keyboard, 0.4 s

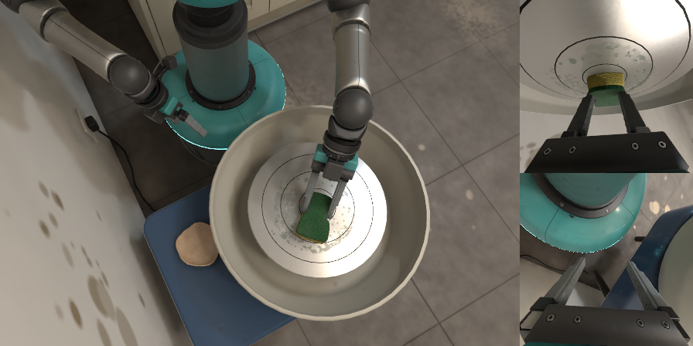R -167 864 404, 34 94 -2, 80 -31 -51, 80. L 128 787 180, -19 76 -62, 96 0 -29, 41. Camera 903, 1 95 31, 100 -1 0

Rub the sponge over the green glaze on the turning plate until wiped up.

L> a12 s40 x3
